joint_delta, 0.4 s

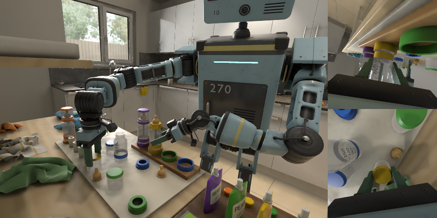R joints 88 45 -85 71 81 -80 92, 559 -359 48, 0 0 -100, 92 40 0, 48. L joints 59 3 -83 100 22 -44 27, 350 -234 75, 29 -81 -51, 94 33 1, 50. Torso joints 490. Base. Camera 907 128 380, -83 -49 -25, -51 86 3

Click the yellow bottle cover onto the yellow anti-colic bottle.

R539518521536511442513491 L500500500500500500500490 B500500500
